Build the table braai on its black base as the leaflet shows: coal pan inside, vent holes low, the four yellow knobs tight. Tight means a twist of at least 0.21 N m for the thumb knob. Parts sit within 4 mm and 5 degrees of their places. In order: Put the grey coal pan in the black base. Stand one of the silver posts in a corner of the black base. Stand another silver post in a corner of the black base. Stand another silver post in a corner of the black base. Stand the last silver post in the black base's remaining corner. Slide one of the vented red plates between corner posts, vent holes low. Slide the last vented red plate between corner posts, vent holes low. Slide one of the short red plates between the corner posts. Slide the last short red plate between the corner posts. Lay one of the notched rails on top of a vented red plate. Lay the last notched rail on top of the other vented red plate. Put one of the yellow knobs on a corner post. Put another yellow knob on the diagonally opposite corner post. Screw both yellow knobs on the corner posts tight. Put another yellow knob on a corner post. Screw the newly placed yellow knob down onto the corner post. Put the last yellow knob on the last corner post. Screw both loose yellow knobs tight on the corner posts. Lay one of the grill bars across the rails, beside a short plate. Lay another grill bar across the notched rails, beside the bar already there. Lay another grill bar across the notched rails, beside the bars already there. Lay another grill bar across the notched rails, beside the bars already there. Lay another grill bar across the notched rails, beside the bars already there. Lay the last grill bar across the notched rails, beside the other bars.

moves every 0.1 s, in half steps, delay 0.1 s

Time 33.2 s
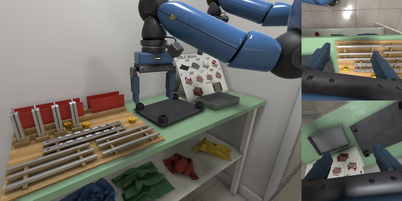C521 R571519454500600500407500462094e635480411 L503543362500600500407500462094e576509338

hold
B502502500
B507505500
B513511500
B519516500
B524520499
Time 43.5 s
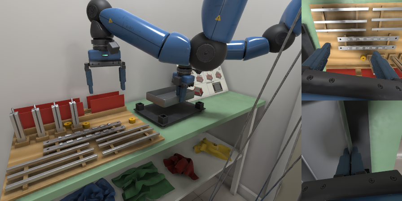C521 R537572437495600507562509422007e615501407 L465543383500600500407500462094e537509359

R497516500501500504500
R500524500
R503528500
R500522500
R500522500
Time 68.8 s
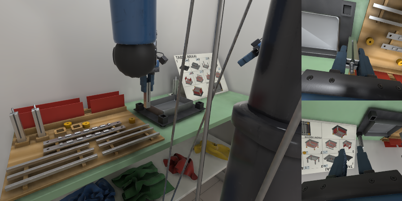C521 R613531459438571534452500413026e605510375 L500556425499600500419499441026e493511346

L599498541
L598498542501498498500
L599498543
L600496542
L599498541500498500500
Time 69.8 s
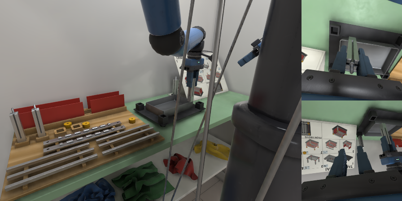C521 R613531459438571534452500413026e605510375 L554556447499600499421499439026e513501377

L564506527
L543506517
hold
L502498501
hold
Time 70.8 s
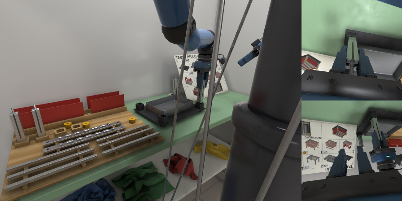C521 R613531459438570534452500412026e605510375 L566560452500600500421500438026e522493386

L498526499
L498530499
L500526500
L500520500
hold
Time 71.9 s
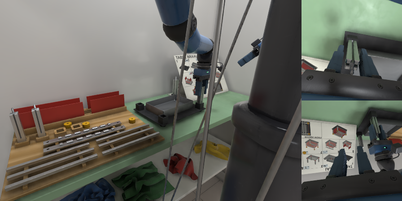C521 R613531459438570534452500412026e605510375 L566569452500600500421500438040e524492388

L500470500
L498446499
L497436497
L495438496500500500503
L489450494
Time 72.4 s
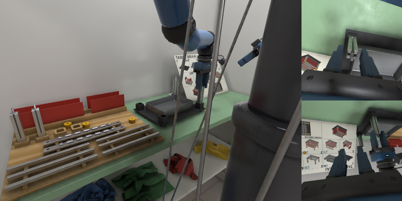C521 R613531459438570534452500412026e605510375 L566561452500600500421500438040e522493386

L481468492
L465486486
L447496479
L426500467
L410500461500502500500
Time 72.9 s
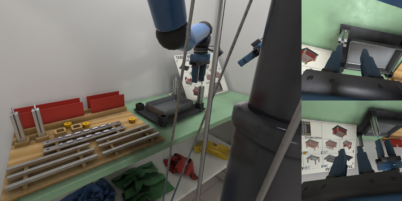C521 R613531459438570534452500412026e605510375 L560551450500600500421500438043e517498381

L402502458
L401502457
L402502458499502502500
L404502459
L404502459
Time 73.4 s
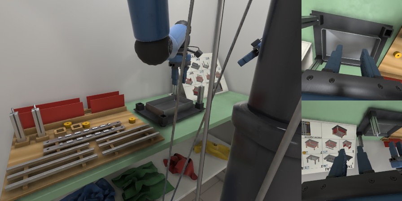C521 R613531459438570534452500412026e605510375 L534551439501600500421501439043e502507365

L402500458
L402500458499502502500
L402502458
L402502458
L402502458502502501500
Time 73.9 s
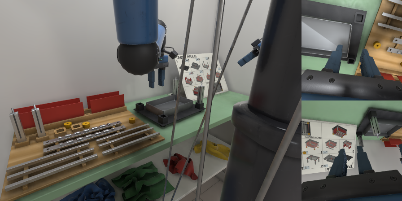C521 R613531459438570534452500412026e605510375 L505552426501600500420500440043e494510349

L403502461
L403502461499502502500
L402502458
L401500459
L401502459500502503500
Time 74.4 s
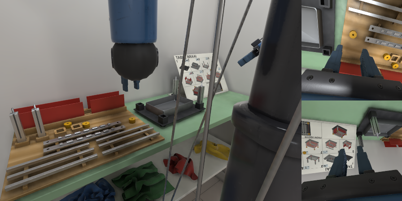C521 R613531459438570534452500412026e605510375 L481552416501600500419501441043e493511338

L401502459
L401500459
L401500459
L401502459499502502500
L400502461
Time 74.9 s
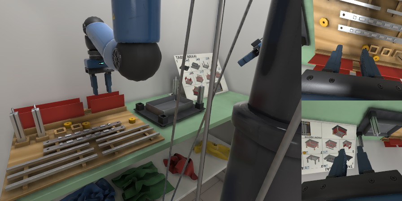C521 R613531459438570534452500412026e605510375 L451552403501600500419501442043e495511338

L400500461
L398500460
L400500458500502503500
L400500458
L400500458499502502500
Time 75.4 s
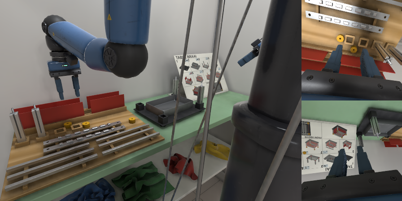C521 R613531459438570534452500412026e605510375 L424552392501600501418501443043e487510345

L404500462
L420500468
L441500477
L466500488
hold
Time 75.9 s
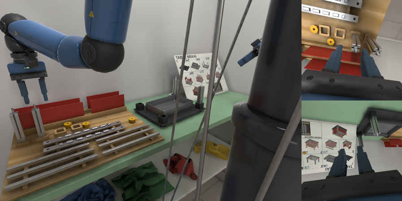C521 R612531459438570534452500412026e605510375 L402552382501600500417501444043e473508350

hold
hold
hold
L500518500
L498536499
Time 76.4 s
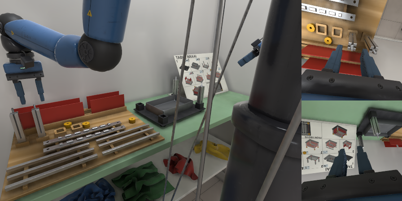C521 R613531459438570534452500412026e605510375 L401552382500600500417500444043e472508350

L497550500
L500558500
L500550500
L500536500
L500526500
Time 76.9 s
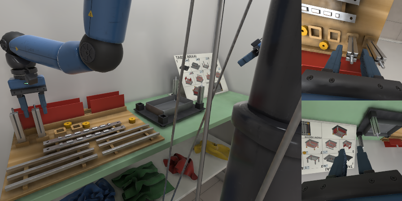C521 R613531459438570534452500412026e605510375 L400566382500600500417500444043e473508350

L500522500
L500512500
hold
hold
L501500498500500500460
L501500498500500500460
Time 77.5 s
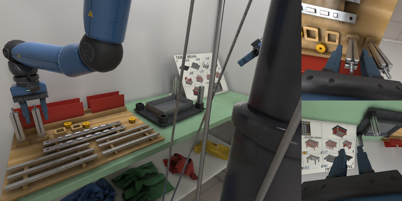C521 R613531459438570534452500412026e605510375 L400570382500600500417500444043e473508350

L500498500500500500460
hold
hold
L500500500500500500468
hold
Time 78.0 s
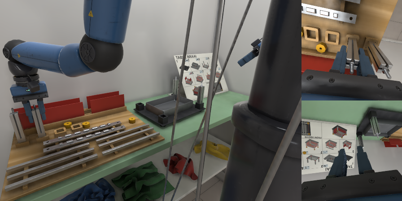C521 R613531459438570534452500412026e605510375 L400570382500600500417500444026e473508350

hold
L500486500
L500462500
L500450500
L501450498
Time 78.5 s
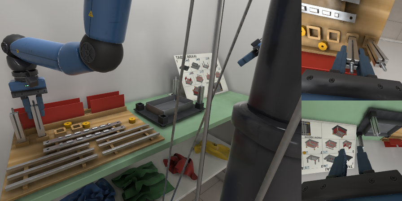C521 R613531459438570534452500412026e605510375 L400566382500600500417500444026e473508349

L500464500
L500484500
L500496500
hold
hold
L526498519
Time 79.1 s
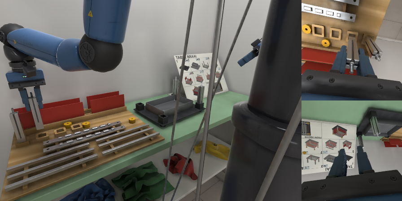C521 R613531459438570534452500412026e605510375 L400559382500600500417500444026e473508350

L553498539
L573498553
L582496561500498500500
L585498563
L585498563501498498500
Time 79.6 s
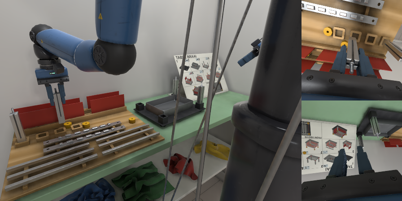C521 R613531459438570534452500413026e605510375 L417559394499600499418499443026e481510349

L585498563501496498500
L585498563
L584498565
L585498563501498498500
L585498563
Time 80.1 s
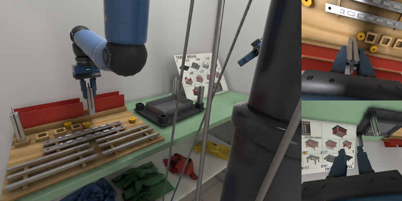C521 R613531459438571534452500412026e605510375 L441558412499600500419499442026e487510348

L584498565500498500500
L584498565
L584498565500496497500
L584498565
L586498566501498498500
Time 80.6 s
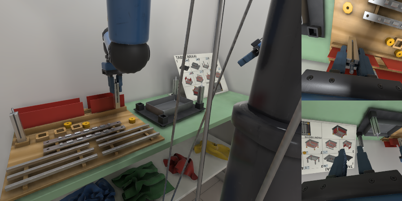C521 R613531459438571534452500413026e605510375 L464558430500600499420499439026e488510354

L584496565
L581496562501498498500
L567498551
L550498537500498500500
L527498520
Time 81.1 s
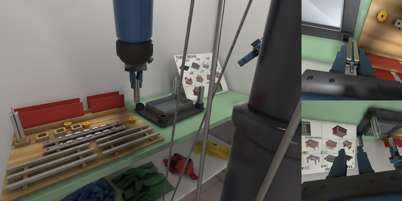C521 R613531459438571534452500413026e605510375 L485558445500600499421499438026e491507366

hold
L499498502501500498500
hold
hold
L498506499
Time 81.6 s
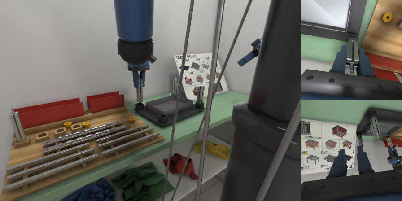C521 R613531459438570534452500412026e605510375 L487558447500600500422500438026e491507368

L498514499
L500520500
L500524500
L500528500
L498530499
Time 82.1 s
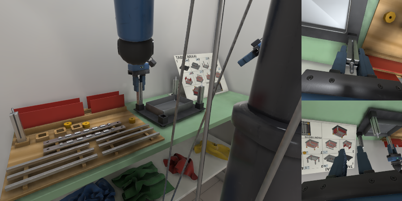C521 R613531459438570534452500412026e605510375 L487563447500600499422500438026e491507368

L498526499
L500520500
L500510500
hold
hold
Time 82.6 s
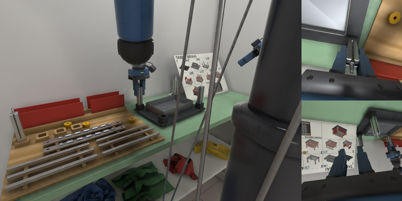C521 R613531459438570534452500412026e605510375 L487568447500600500422500438026e491507368

L498504499500500500514
hold
hold
hold
hold
hold
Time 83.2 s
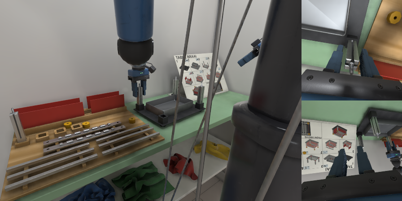C521 R613531459438570534452500412026e605510375 L487569447500600500422500438040e491507368

L501482498
L500456500
L500440500
L498434499
L494442495500500500503
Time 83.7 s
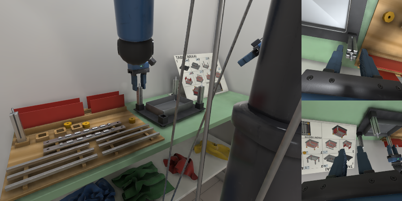C521 R613531459438570534452500412026e605510375 L487559447500600500422500438040e491507368

L486460491
L474478481
L460492470
L442498457498502499500
L427500444
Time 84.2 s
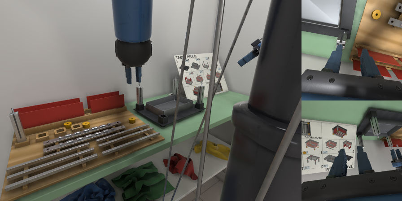C521 R613531459438570534452500412026e605510375 L480551442500600500421500438043e490507365

L416502438500502500500
L413502436500502503500
L413502436500502503500
L415502437499502502500
L415500437
